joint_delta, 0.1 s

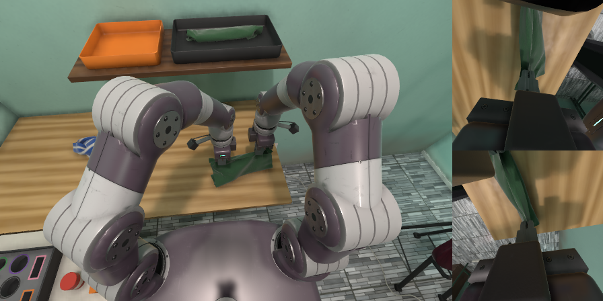R joints -4 7 28 107 0 38 -86, 391 -163 873, 0 0 -100, 100 0 0, 2. L joints -35 16 27 96 0 42 -55, 370 -28 859, -1 0 -100, -100 -1 1, 2. Torso joints 596. Base. Head -6 56. Camera 12 -8 1460, 55 -5 -83, -10 -100 0

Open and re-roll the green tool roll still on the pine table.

R503565500440498489498498 L521551495453495498483498 B500500500 E501500
